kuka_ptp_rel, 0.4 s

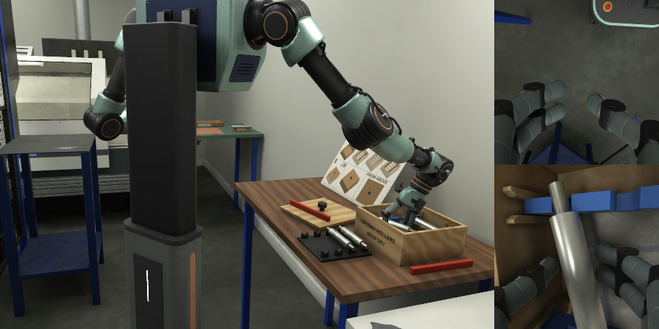R joints 14 37 48 55 -92 12, 373 -479 58, -19 40 -90, 72 -56 -41, 32, tips 0 -25 146, 12 24 146, -12 24 146. L joints -21 21 123 20 -100 12, 303 299 137, 0 0 -100, -100 0 0, 18, tips 0 18 145, 12 -17 147, -12 -17 147. Torso joints 935. Base. Camera -787 -681 525, 82 52 -24, 54 -84 3

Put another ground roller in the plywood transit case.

R: PTP_REL {A1 0.01, A2 0.17, A3 0.08, A4 0.12, A5 -0.14, A6 0.00}
L: GRIP(18.0)
